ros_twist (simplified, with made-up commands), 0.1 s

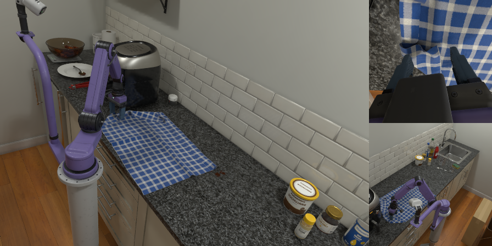R 328 352 41, 0 0 -100, 24 -97 0, 70. Camera -245 -765 809, 60 60 -53, 77 -62 16

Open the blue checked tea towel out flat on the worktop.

twist: {linear: {x: 0.001, y: 0.010, z: -0.046}, angular: {x: -0.01, y: 0.01, z: -0.31}}
gripper: {position: 0.070}
